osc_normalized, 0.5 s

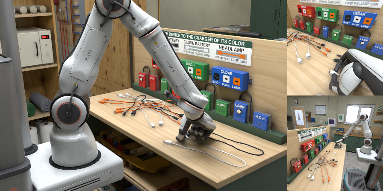R 516 -40 -3, -6 44 -90, 98 18 2, 0, tips 26 49 153, 26 79 156, 9 61 95, -14 58 85, -30 58 76. Base. Camera -333 -960 570, 55 78 -30, 81 -58 -2

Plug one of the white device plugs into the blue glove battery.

[0.025, -0.024, 0.204, -0.026, 0.001, -0.133, 1.00, 0.003, 0.034, -0.016, 0.004, -0.030, -0.018, 0.000, 0.010, -0.026, -0.002, 0.011, -0.027, -0.003, 0.008, -0.019, 0.000, 0.000, 0.000]
